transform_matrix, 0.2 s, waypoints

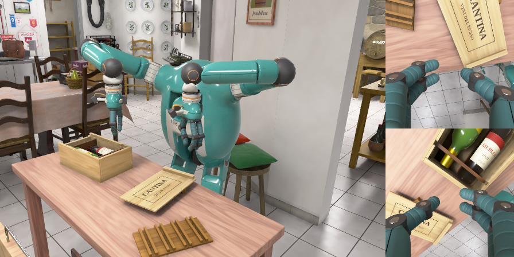R 459 -122 1038, -1 -2 -100, -86 -51 2, 28, tips 0 -23 146, 12 22 146, -12 22 147. L 463 201 1048, 1 -1 -100, -50 -87 0, 31, tips 0 25 145, 12 -23 147, -12 -24 147. Base. Camera 1338 654 1441, -84 -43 -33, -46 89 3
right matrix: 0.506 -0.863 -0.010 0.459 -0.863 -0.505 -0.016 -0.122 0.008 0.017 -1.000 1.038; gripper: 0.028; thumb: 0.000 -0.023 0.146; index: 0.012 0.022 0.146; middle: -0.012 0.022 0.147
left matrix: 0.867 -0.498 0.011 0.463 -0.498 -0.867 -0.008 0.201 0.014 0.001 -1.000 1.048; gripper: 0.031; thumb: 0.000 0.025 0.145; index: 0.012 -0.023 0.147; middle: -0.012 -0.024 0.147
base: 0.000 0.000 0.000

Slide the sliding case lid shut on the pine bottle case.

right matrix: 0.503 -0.864 -0.016 0.459 -0.864 -0.503 -0.011 -0.123 0.002 0.019 -1.000 1.038; gripper: 0.029; thumb: 0.000 -0.023 0.145; index: 0.012 0.022 0.147
left matrix: 0.867 -0.498 0.010 0.463 -0.498 -0.867 -0.004 0.200 0.011 -0.001 -1.000 1.048; thumb: 0.000 0.025 0.146; middle: -0.012 -0.023 0.146
base: -0.005 0.006 0.040
